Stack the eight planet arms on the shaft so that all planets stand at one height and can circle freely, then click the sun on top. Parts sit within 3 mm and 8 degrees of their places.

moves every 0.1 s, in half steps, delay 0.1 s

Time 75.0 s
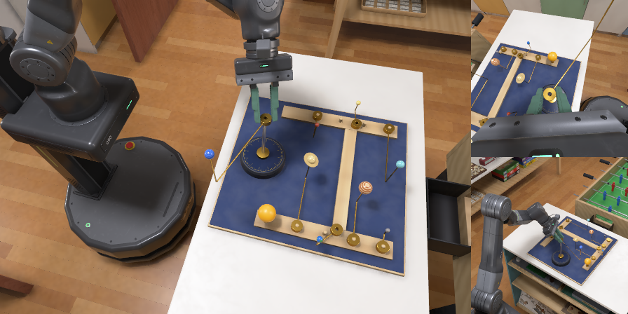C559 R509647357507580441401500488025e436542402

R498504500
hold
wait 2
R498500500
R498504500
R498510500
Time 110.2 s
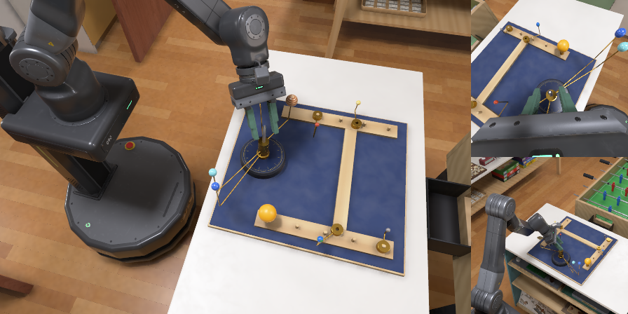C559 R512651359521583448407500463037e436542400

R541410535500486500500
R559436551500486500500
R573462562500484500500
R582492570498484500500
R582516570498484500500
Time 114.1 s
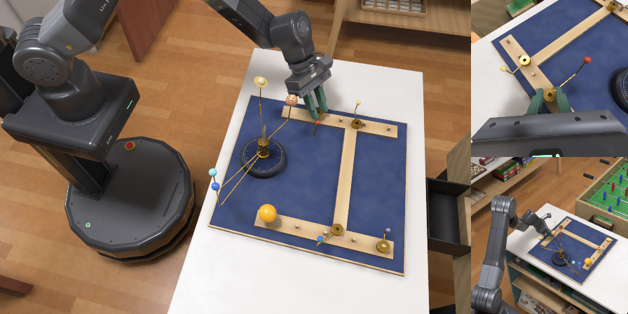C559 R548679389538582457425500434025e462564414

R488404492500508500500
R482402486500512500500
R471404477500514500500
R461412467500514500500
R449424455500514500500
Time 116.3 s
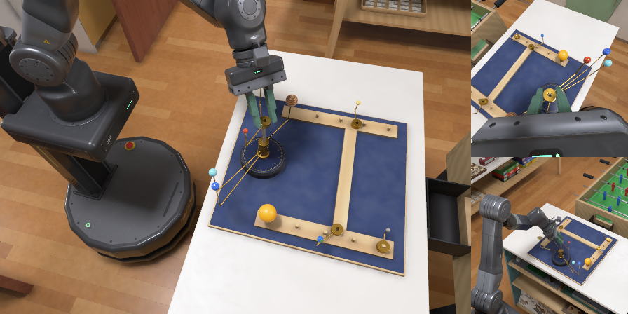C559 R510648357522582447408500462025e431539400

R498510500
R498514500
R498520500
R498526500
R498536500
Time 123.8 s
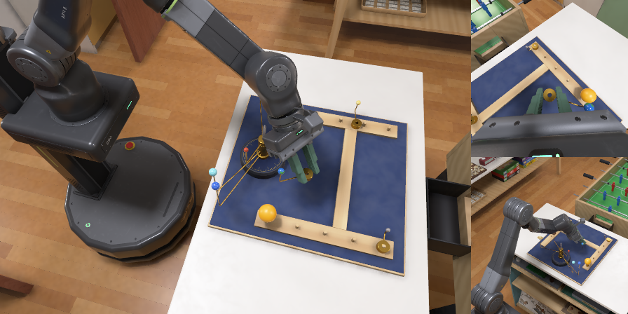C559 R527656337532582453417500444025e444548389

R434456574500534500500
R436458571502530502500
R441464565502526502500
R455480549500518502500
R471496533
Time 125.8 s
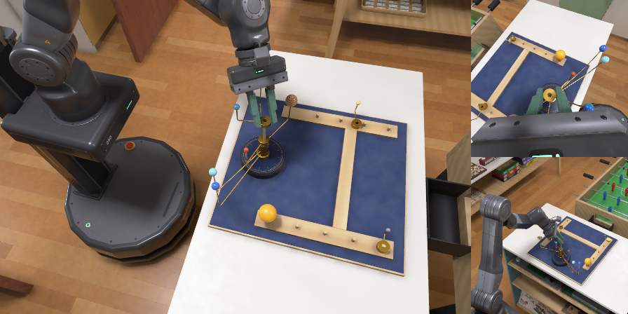C559 R510648357519582446405500468025e432540400

R498510500
R498516500
R498522500
R498524500
R498528500
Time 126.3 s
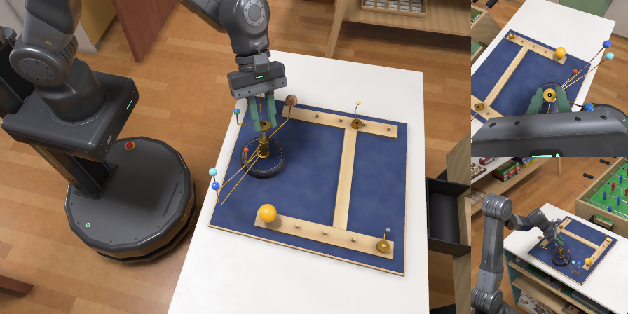C559 R510654357519582446405500468025e435541400

R498532500
R498536500
R496532500
R498522500
R498512500500500500512
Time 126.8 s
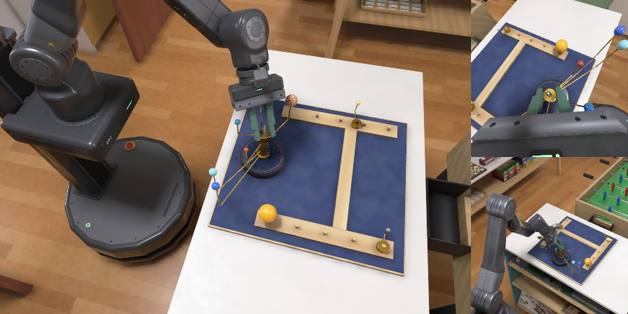C559 R510662357519582446405500468025e441545399

hold
hold
hold
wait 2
R498482500
R498460500
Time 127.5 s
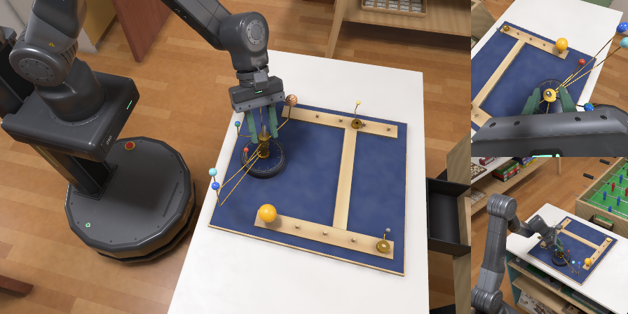C559 R510661357518582446405500468037e440545400

R500434502500498500500
R510420506500496500500
R540438517500490500500
R573468528498486500494
R591498536498482502500
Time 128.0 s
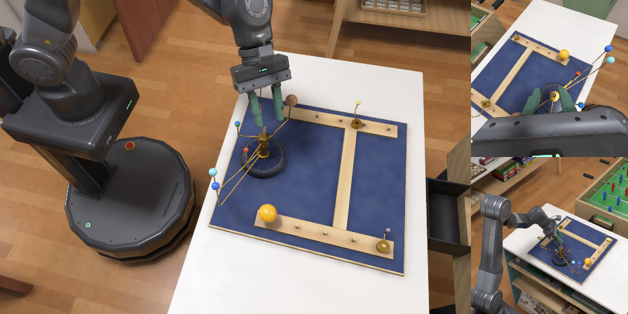C559 R516646360522582447407500463037e435542402

R595514540500478500500
R593522538500476498500
R591522538500476498500
R593522538500474498500
R593522538500474498500
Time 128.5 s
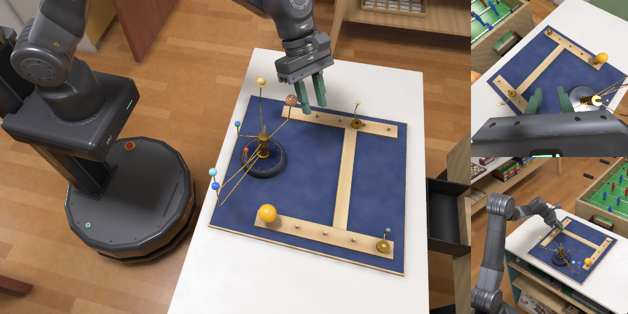C559 R542651370531582452417499444031e451552406

R593522538500474500500
R591524538500474500500
R587536536502476498500
R575550530502478498500
R548568519500480498500
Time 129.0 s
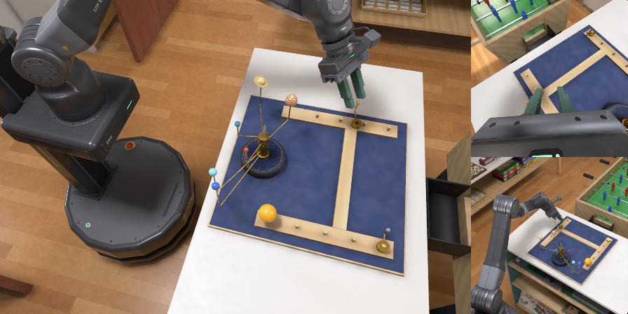C559 R568660380542582461432499426031e466568409

R520580510500484498500
R504568502500490498500
R498546498500494498500
R496526498
R496512498
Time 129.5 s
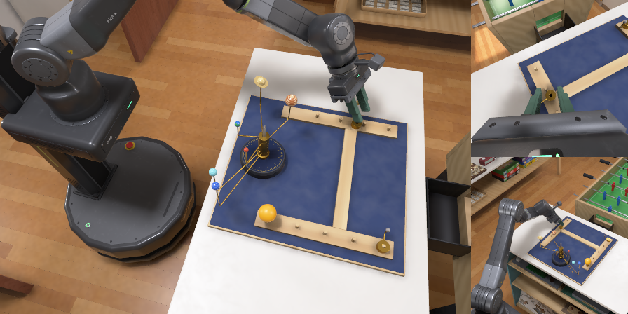C559 R573677382546582465441500420031e472576409

hold
R498500498
hold
hold
R498508500
R498520498
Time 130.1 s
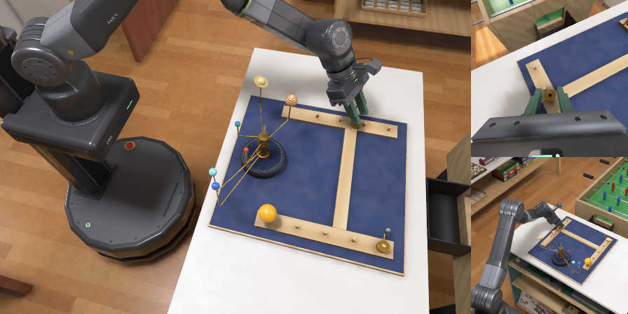C559 R573679382546582466441500419031e472577408

R498524498
R498522498502500500500
R498514500
R498508500500500500500
hold
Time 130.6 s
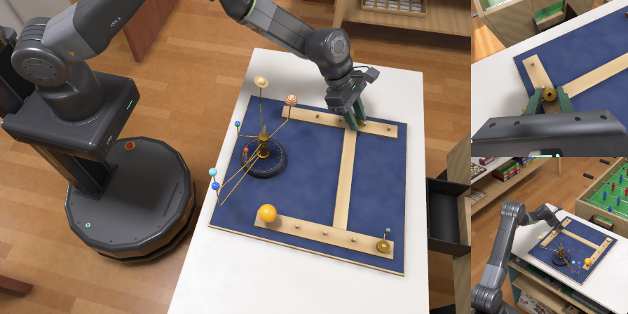C559 R573684382546582466441500420031e474580408

hold
R498498500500500500469
hold
hold
R498498498
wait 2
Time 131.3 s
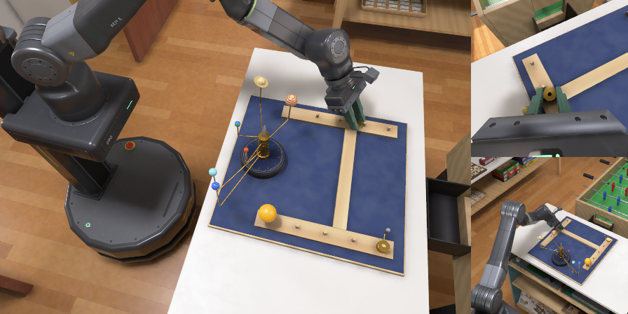C559 R573684382546582466441500419025e474580408

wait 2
R498480498
R496460498
R486434496500506500500
R474416491500512500500
R454412481500516500500
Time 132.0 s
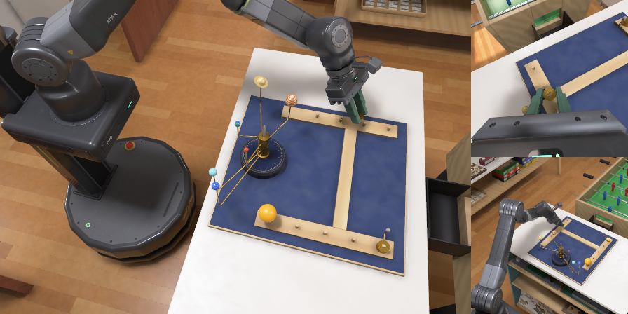C559 R569669381544582463436500423025e469572408

R437420473500520500500
R423432468500520500500
R415444466500522500500
R409454464500524500500
R407462462500524502500
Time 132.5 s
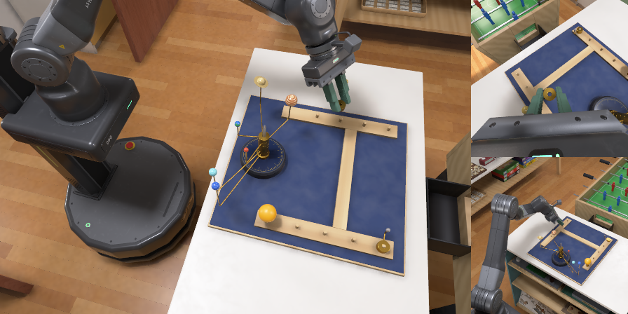C559 R549654373537582456423501436025e453554406

R405464462500524502500
R403466460500524500500
R403466460500522500500
R405470462500520502500
R407478464500518502500
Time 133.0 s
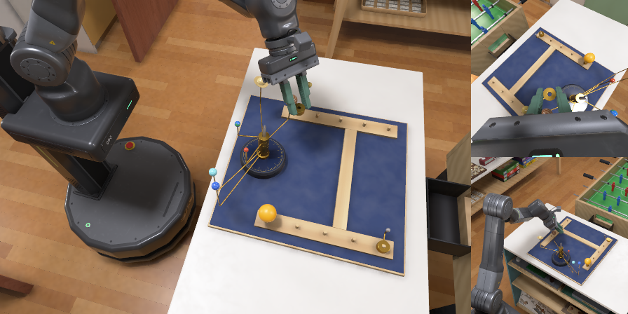C559 R523645363527582450412500453025e436542402

R413488466500516500500
R437506475498512500500
R468522487
R488522494500502502500
R496512498
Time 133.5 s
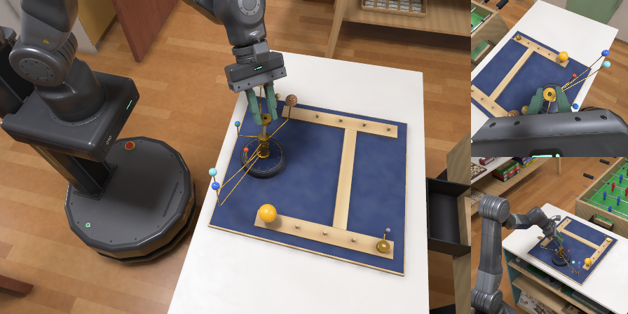C559 R510647357522582447408500461025e430539400

hold
hold
R498498502
hold
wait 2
R498502500
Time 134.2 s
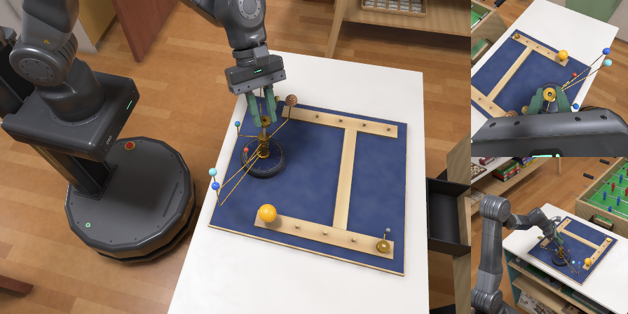C559 R510648358522582447408500461025e430539400

R498504500
R498510500
R498514500
R498520500
R496526500
